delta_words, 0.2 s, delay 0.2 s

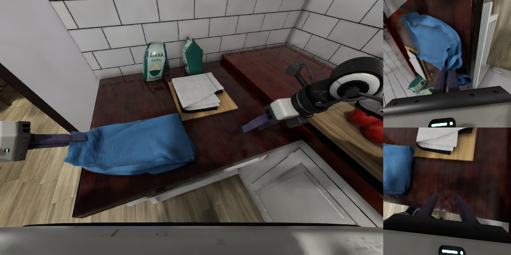R 227 365 292, -27 91 30, 93 17 31, 60. L -402 390 253, 54 67 50, -67 71 -22, 7. Base. Head 0 52. Camera 1322, 0 78 62, 100 0 0

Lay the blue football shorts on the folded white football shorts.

L right 32 up 35 away 10 tipnear 3 tipleft 11 open 1 B500500500 E500500
